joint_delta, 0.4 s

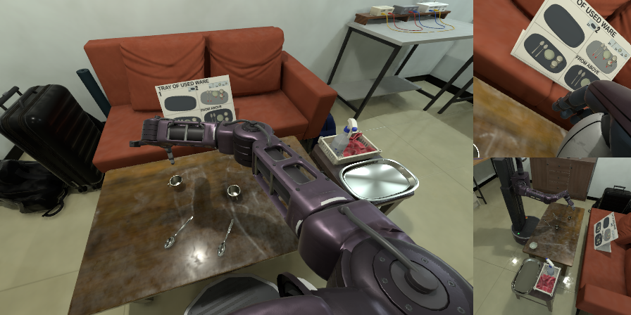R joints 76 9 -86 66 40 -79 83, 632 -7 232, -1 0 -100, 93 -36 -1, 81, tips 13 -10 103, 18 89 104, 3 90 105, -11 90 102, -24 88 86. Torso joints 451. Base. Head -24 49. Camera 123 -33 719, 60 -27 -75, -41 -91 0

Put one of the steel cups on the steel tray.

R549412441366566533506500 B500500500
